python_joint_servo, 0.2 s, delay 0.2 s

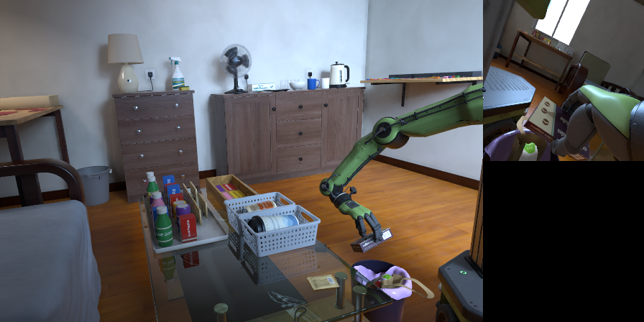R joints -63 50 41 93 34, -40 -485 379, 29 36 -89, 81 40 43, 52, tips 15 11 124, 24 78 126, 6 79 125, -11 42 56. Torso joints 299. Base. Camera 1012 -680 903, -95 -21 -24, -21 98 -4
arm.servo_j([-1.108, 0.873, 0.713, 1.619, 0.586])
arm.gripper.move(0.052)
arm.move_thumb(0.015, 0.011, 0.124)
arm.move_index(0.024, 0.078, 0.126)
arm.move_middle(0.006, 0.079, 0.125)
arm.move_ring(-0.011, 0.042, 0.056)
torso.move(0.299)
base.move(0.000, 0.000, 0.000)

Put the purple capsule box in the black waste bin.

arm.servo_j([-1.105, 0.783, 0.742, 1.534, 0.550])
arm.gripper.move(0.037)
arm.move_thumb(0.016, 0.023, 0.123)
arm.move_index(0.023, 0.072, 0.125)
arm.move_middle(0.006, 0.072, 0.124)
torso.move(0.298)
base.move(0.000, 0.000, 0.001)
